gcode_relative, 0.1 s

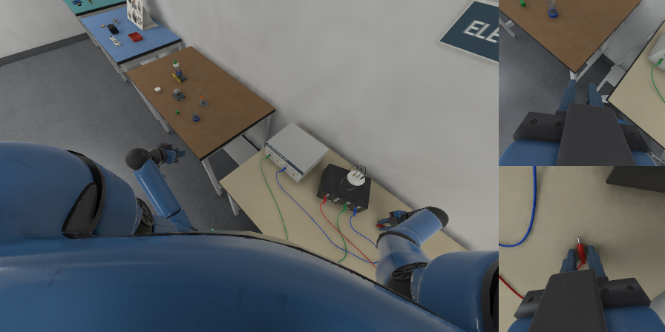R 376 -603 15, -2 17 -99, 99 11 0, 24. L 443 424 239, 66 -6 -75, -8 -100 0, 24. Base. Camera 94 14 882, 47 11 -87, 22 -98 0

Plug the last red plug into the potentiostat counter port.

T1 G91 G1 X0.0 Y0.0 Z0.0 A0.0 B0.0 C0.0 S0.5
